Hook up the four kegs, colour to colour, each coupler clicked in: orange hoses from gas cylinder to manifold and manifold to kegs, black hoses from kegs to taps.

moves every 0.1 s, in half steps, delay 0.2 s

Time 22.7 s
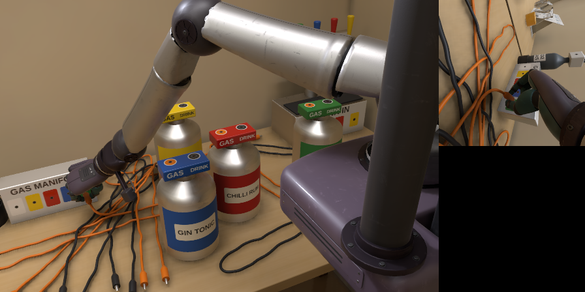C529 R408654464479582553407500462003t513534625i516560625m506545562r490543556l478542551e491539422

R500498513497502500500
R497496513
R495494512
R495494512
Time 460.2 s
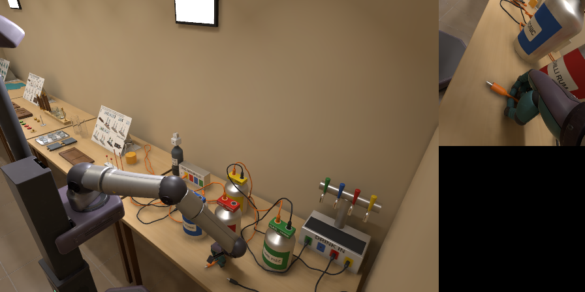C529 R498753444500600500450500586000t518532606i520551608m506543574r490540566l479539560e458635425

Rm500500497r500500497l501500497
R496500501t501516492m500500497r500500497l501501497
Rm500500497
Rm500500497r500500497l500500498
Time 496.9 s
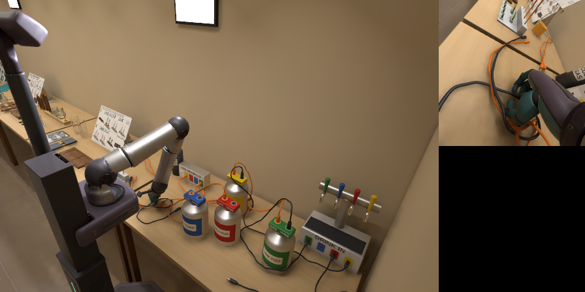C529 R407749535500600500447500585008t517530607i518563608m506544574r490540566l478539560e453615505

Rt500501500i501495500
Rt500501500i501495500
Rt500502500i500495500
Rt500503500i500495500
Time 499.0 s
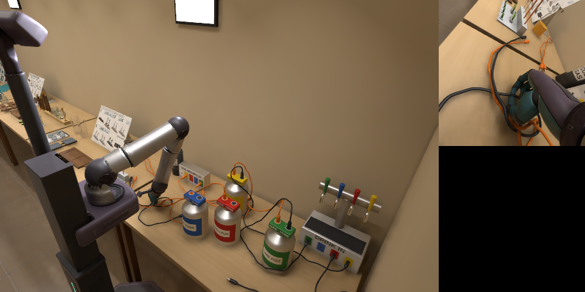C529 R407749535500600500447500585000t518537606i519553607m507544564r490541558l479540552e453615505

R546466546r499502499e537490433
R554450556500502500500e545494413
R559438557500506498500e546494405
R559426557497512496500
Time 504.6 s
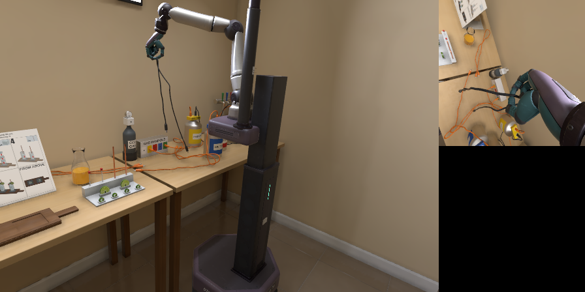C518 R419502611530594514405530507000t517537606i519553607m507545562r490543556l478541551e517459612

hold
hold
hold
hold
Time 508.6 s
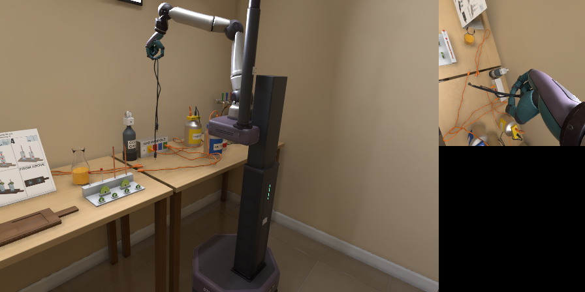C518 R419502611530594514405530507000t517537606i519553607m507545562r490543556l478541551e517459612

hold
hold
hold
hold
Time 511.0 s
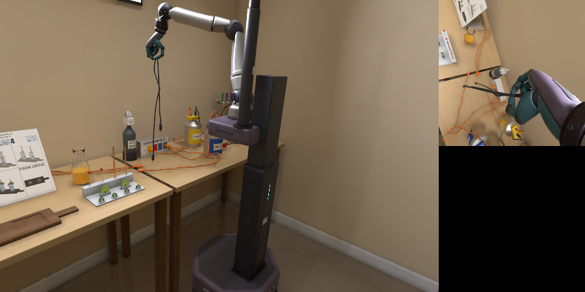C518 R419502611530594514405530507000t517537606i519553607m507545562r490543556l478541551e517459612

hold
hold
hold
hold
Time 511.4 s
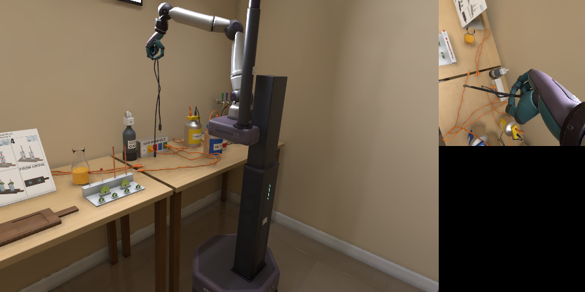C518 R419502611530594514405530507000t517537606i519553607m507545562r490543556l478541551e517459612

hold
hold
hold
hold
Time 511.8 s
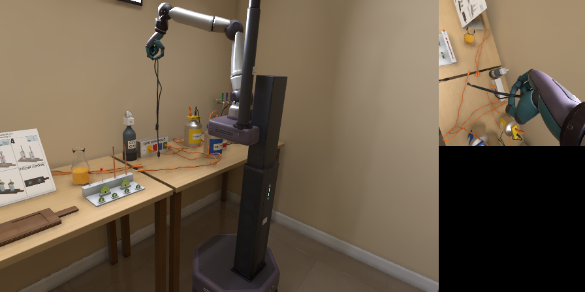C518 R419502611530594514405530507000t517537606i519553607m507545562r490543556l478541551e517459612

hold
hold
hold
hold
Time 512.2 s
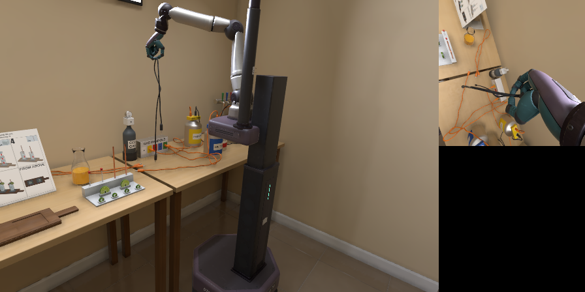C518 R419502611530594514405530507000t517537606i519553607m507545562r490543556l478541551e517459612

hold
hold
hold
hold
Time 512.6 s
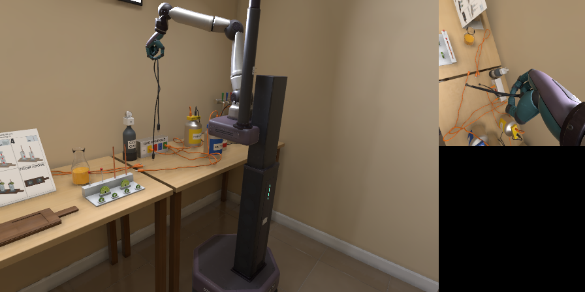C518 R419502611530594514405530507000t517537606i519553607m507545562r490543556l478541551e517459612

hold
hold
hold
hold
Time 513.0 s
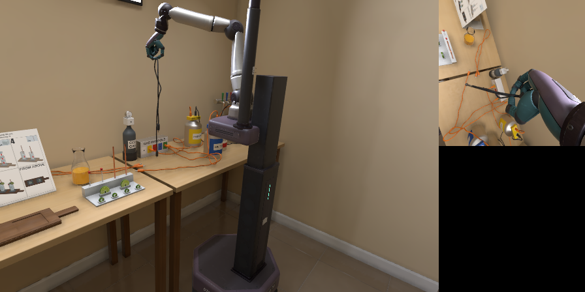C518 R419502611530594514405530507000t517537606i519553607m507545562r490543556l478541551e517459612

hold
hold
hold
hold
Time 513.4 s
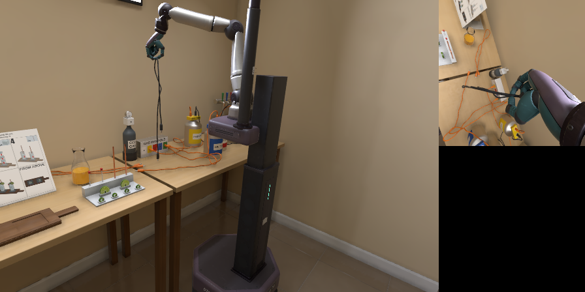C518 R419502611530594514405530507000t517537606i519553607m507545562r490543556l478541551e517459612

hold
hold
hold
hold
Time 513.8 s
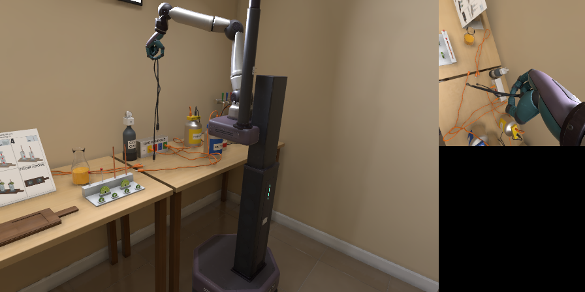C518 R419502611530594514405530507000t517537606i519553607m507545562r490543556l478541551e517459612

hold
hold
hold
hold
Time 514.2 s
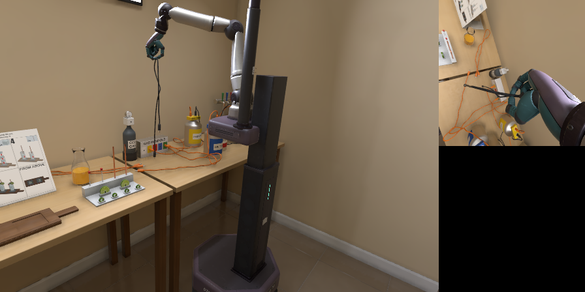C518 R419502611530594514405530507000t517537606i519553607m507545562r490543556l478541551e517459612

hold
hold
hold
hold
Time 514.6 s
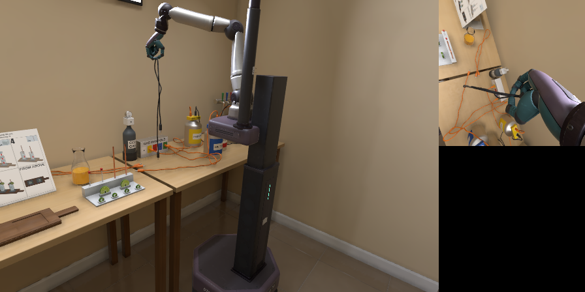C518 R419502611530594514405530507000t517537606i519553607m507545562r490543556l478541551e517459612

hold
hold
hold
hold
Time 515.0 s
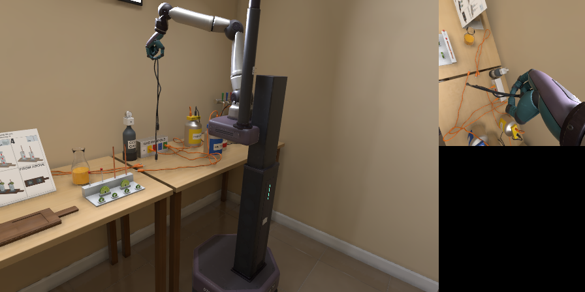C518 R419502611530594514405530507000t517537606i519553607m507545562r490543556l478541551e517459612

hold
hold
hold
hold
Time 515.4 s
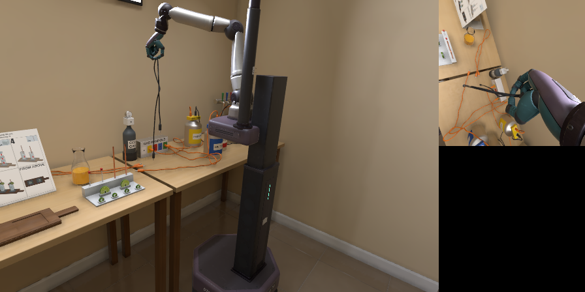C518 R419502611530594514405530507000t517537606i519553607m507545562r490543556l478541551e517459612

hold
hold
hold
hold
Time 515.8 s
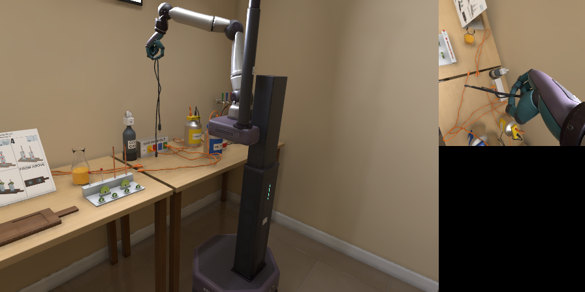C518 R419502611530594514405530507000t517537606i519553607m507545562r490543556l478541551e517459612

hold
hold
hold
R507492503500494500500
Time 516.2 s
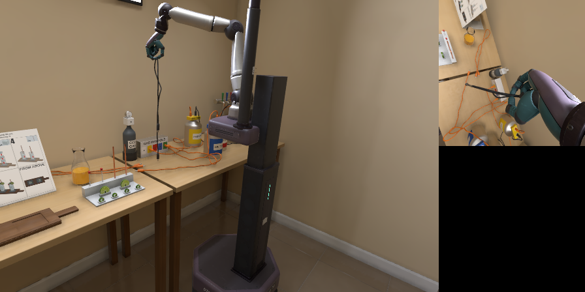C518 R419502611530594514405530507000t517537606i519553607m507545562r490543556l478541551e517459612

R511486504502486502500
R516476507504476501500
R520468508505466503500
R525458511507458505500
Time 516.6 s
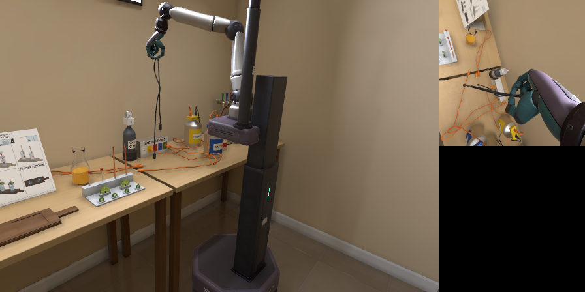C518 R420501611529594517404529502000t517537606i519553607m507545562r490543556l478541551e518459612

R527452513507450505500
R529448514507446507500e531500512
R531448514507444505500
R530452516505448505500
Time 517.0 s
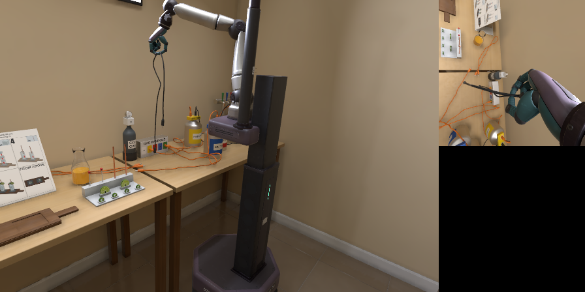C518 R423494613521594527406527478000t518537606i519553607m507545562r490543556l478541551e523458612

R527456515505454505500
R523464512503464505500
R518474507503474504500
R511484504500484502500
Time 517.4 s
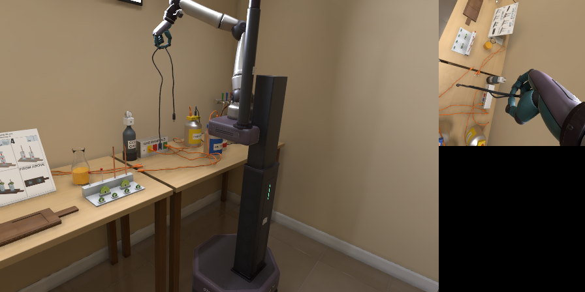C518 R426487616511593534414526457000t518537606i519553607m507545562r490543556l478541551e526459615

hold
hold
hold
hold
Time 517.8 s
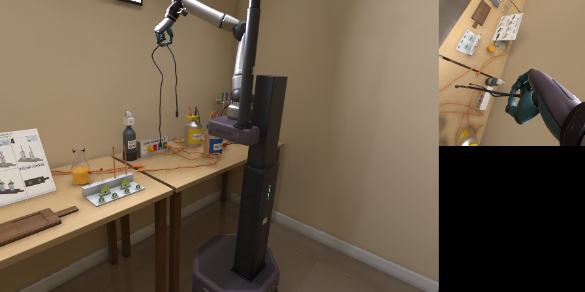C518 R427485617507593535418525449000t518537606i519553607m507545562r490543556l478541551e527459616

hold
B494498500
B484494500
R510496498 B471489500
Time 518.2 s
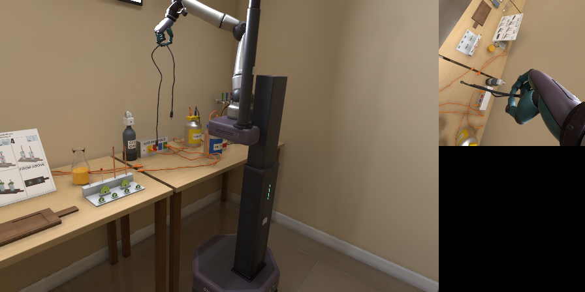C518 R427485617507593535418525449000t518537606i519553607m507545562r490543556l478541551e527459617

B459485501
B450481501
B443479500
B440477500
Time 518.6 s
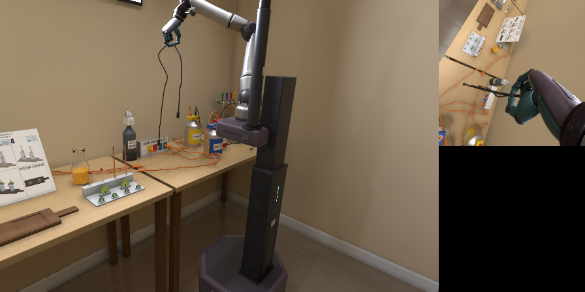C518 R444485611507593535418525449000t518537606i519553607m507545562r490543556l478541551e544459610

B439477501
B442478501
B447480500
B455483500
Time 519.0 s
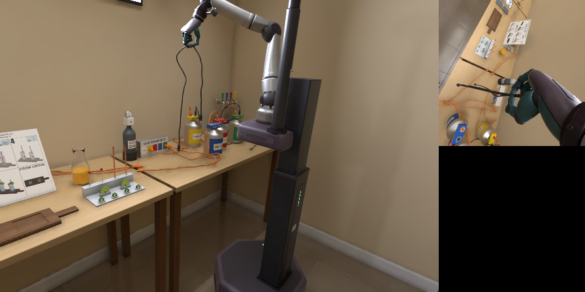C518 R470485602507593535418525449000t518537606i519553607m507545562r490543556l478541551e569459602

B464487500
B476491500
B489496500
B498495500
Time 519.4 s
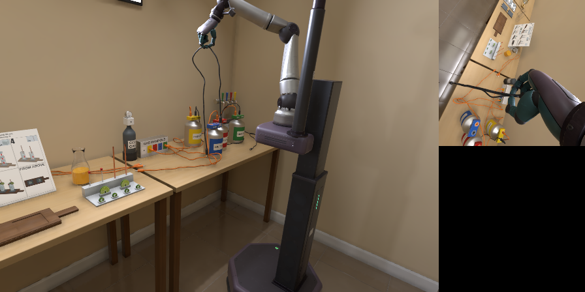C518 R485485597506593535418525449000t518537606i519553607m507545562r490543556l478541551e583459598

B501487500
B500475500
B499463500
B499453500
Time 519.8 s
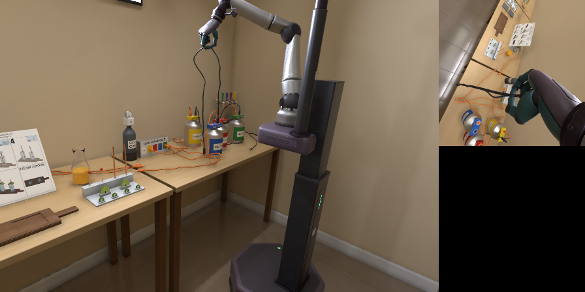C518 R488485600507593535418525449000t518537606i519553607m507545562r490543556l478541551e589459601

B499445500
B499439500
B499435500
B499432500
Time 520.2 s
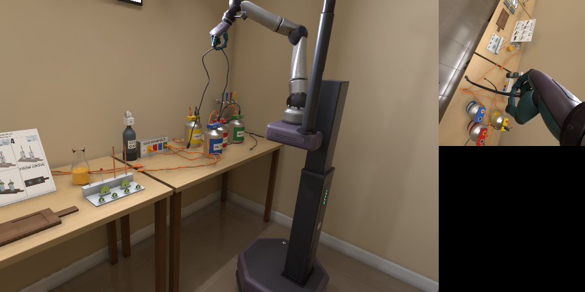C518 R501485615507593535418525449000t518537606i519553607m507545562r490543556l478541551e599459613

B499431500
B500432500
B500436500
B500442500
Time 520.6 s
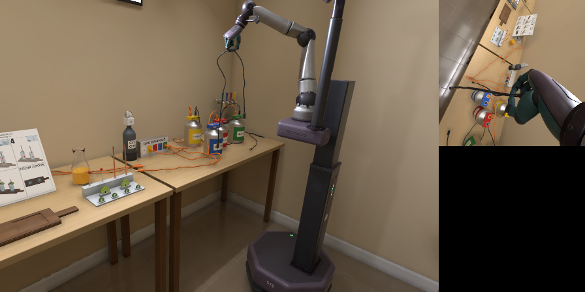C518 R520485637507593535418525449000t518537606i519553607m507545562r490543556l478541551e617459634

B499449500
B499457500
B500467500
B500479500
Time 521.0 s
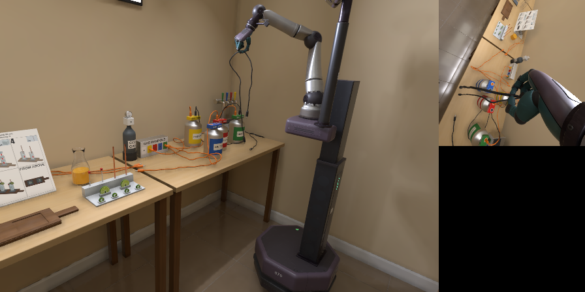C518 R536485658506594535418525449000t518537606i519553607m507545562r490543556l478541551e636459657

B500490500
hold
hold
hold
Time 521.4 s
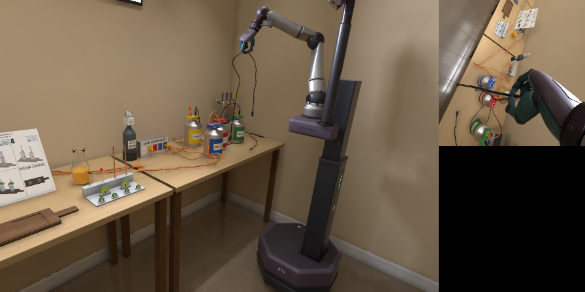C518 R540485662506594535418525449000t518537606i519553607m507545562r490543556l478541551e639459662

hold
hold
hold
hold
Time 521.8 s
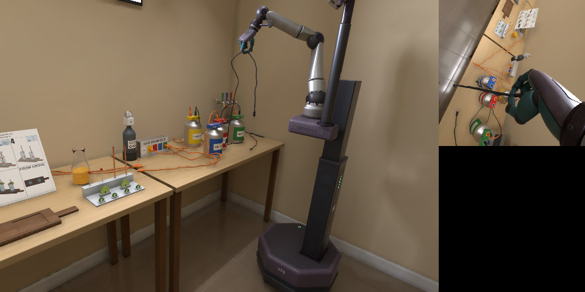C518 R539485661507593535418525449000t518537606i519553607m507545562r490543556l478541551e639459661

hold
hold
hold
hold
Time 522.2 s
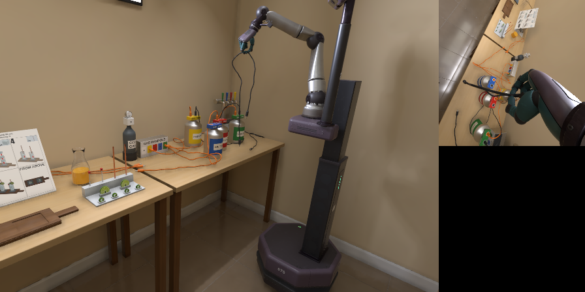C518 R539485661507593535418525449000t518537606i519553607m507545562r490543556l478541551e639459662

hold
hold
hold
hold
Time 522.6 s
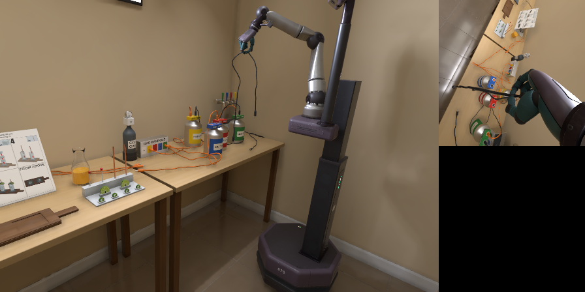C518 R539485661507593535418525449000t518537606i519553607m507545562r490543556l478541551e639459662

hold
hold
hold
hold
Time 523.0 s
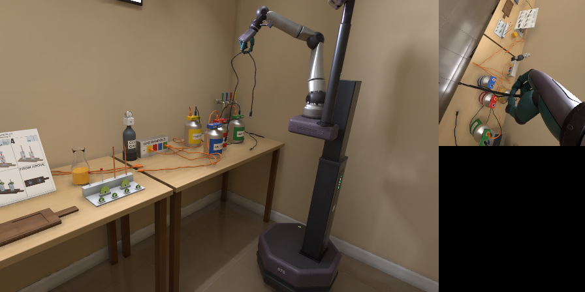C518 R539485661507593535418525449000t518537606i519553607m507545562r490543556l478541551e639459662

hold
hold
hold
hold
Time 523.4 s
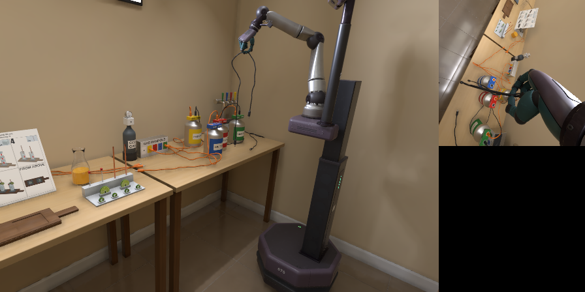C518 R539485661507593535418525449000t518537606i519553607m507545562r490543556l478541551e639459662

hold
hold
hold
hold
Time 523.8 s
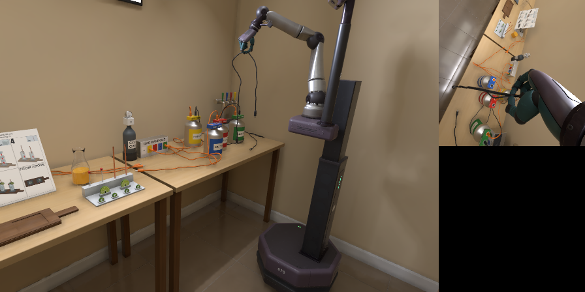C518 R539485661507593535418525449000t518537606i519553607m507545562r490543556l478541551e639459662

hold
hold
hold
hold
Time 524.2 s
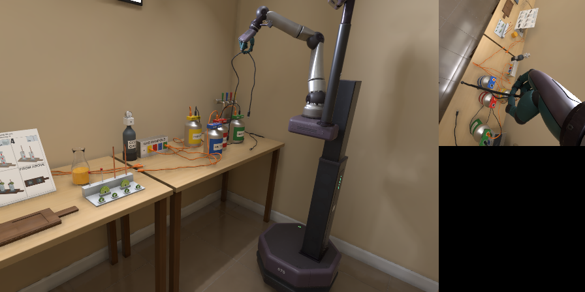C518 R539485661507593535418525449000t518537606i519553607m507545562r490543556l478541551e639459662

hold
hold
hold
hold
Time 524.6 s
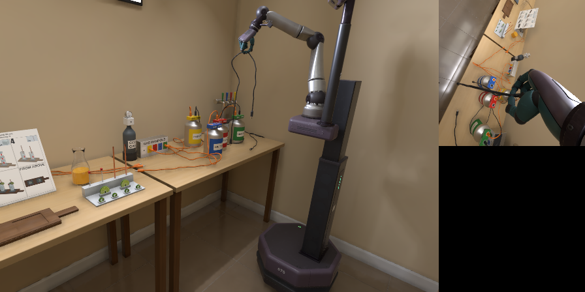C518 R539485661507593535418525449000t518537606i519553607m507545562r490543556l478541551e639459662

R512498510497498505500
R521498522496496509500
R532498538491494514500
R541498553489492518500
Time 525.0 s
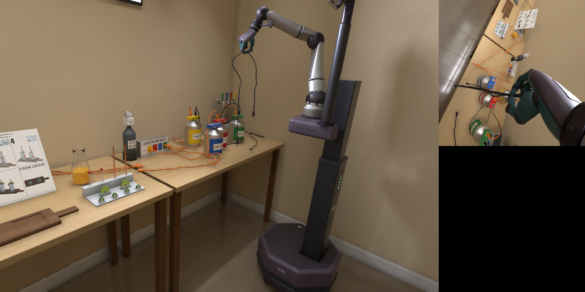C518 R540485663505594534418523448000t518537606i519553607m507545562r490543556l478541551e642459662

R551498569486490523500
R559498582487490527500
R563496589487488527500
R562496594491488526500
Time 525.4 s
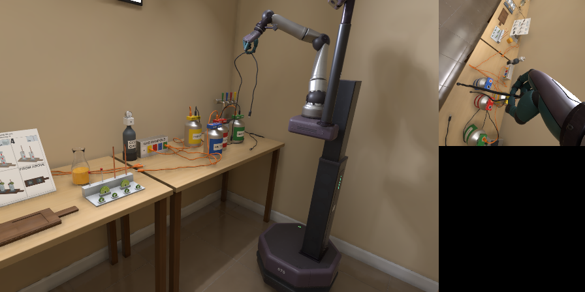C518 R545485671494596529419512443000t518537606i519553607m507545562r490543556l478541551e650461665

R558498592494490522500
R554500593497492517500
R552500594502494512500
R550500594506494509500
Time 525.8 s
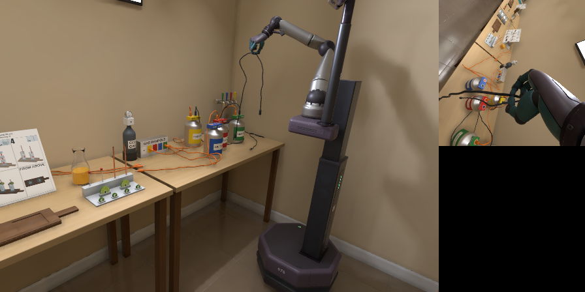C518 R554485685479595523422498438000t518537606i519553607m507545562r490543556l478541551e663468675

R546504595510496508500
R542506596511496506500
R538510596515496505500
R534512597517498505500
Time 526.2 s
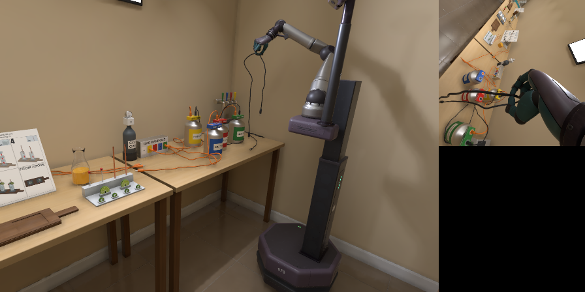C518 R562485701473593525424495435000t518537606i519553607m507545562r490543556l478541551e669474682

R530514596519500504500
R527516594521502504500
R522514587523502502500e504518518
R517514576522504500500
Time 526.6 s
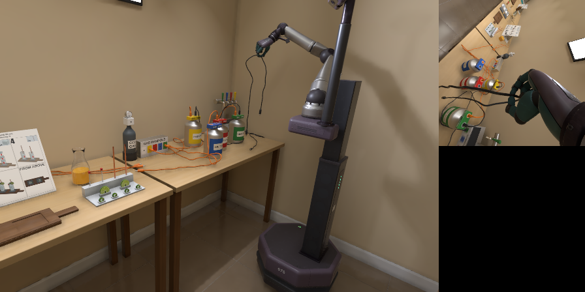C518 R567487717470589533425499434000t518537606i519553607m507545562r490543556l478541551e672478685

R512510559518504498500
R509508543516504499500
R507504523
hold
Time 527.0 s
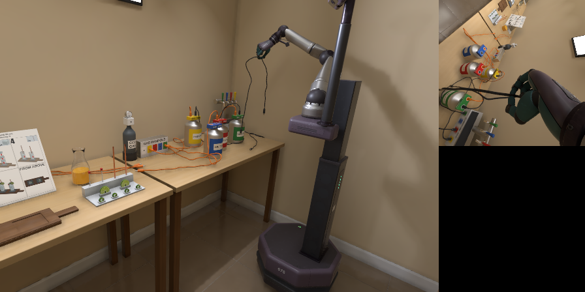C518 R570490731471585545423507436000t518537606i519553607m507545562r490543556l478541551e672481688

hold
R502498498
hold
hold
